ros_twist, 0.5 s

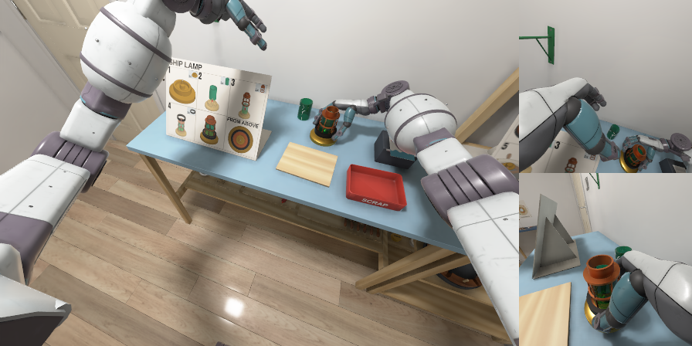R 920 -62 46, -44 44 -78, 66 75 6, 84, tips 21 6 153, 34 110 154, 9 111 154. L 847 205 375, 24 -73 -64, -95 -31 0, 95, tips 21 0 153, 29 -115 155, 6 -115 155. Base. Camera 214 22 570, 60 17 -78, 28 -96 0

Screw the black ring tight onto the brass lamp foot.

right_twist: {linear: {x: -0.005, y: -0.001, z: -0.009}, angular: {x: -0.02, y: 0.00, z: -0.75}}
right_gripper: {position: 0.065}
right_thumb: {thumb_x: 0.003, thumb_y: 0.064, thumb_z: -0.008}
right_index: {index_x: -0.003, index_y: -0.038, index_z: -0.002}
right_middle: {middle_x: -0.001, middle_y: -0.038, middle_z: -0.005}
left_twist: {linear: {x: 0.000, y: 0.000, z: 0.000}, angular: {x: 0.00, y: 0.00, z: 0.00}}
left_gripper: {position: 0.095}
left_thumb: {thumb_x: 0.000, thumb_y: 0.000, thumb_z: 0.000}
left_index: {index_x: 0.000, index_y: 0.000, index_z: 0.000}
left_middle: {middle_x: 0.000, middle_y: 0.000, middle_z: 0.000}
cmd_vel: {linear: {x: 0.000, y: 0.000}, angular: {z: 0.000}}
